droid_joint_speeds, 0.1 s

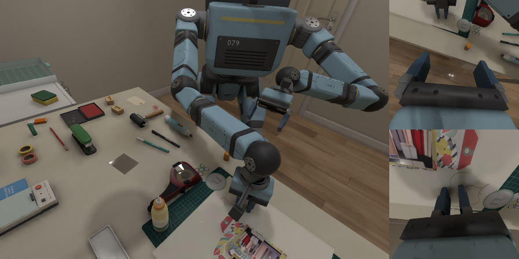R joints 67 0 -51 41 46 -96 -128, 794 -83 18, 0 0 -100, -37 -93 0, 20. L joints 64 28 -74 118 31 -69 -127, 564 1 136, 65 -45 -61, -57 -82 0, 94. Torso joints 150. Camera 1094 -244 493, -79 2 -61, -2 100 6

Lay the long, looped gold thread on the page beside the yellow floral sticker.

[0.00, 0.00, 0.00, 0.00, 0.00, 0.00, 0.00, 0.79, 0.00, 0.00, 0.00, 0.00, 0.00, 0.00, 0.00, 0.00, 0.000]
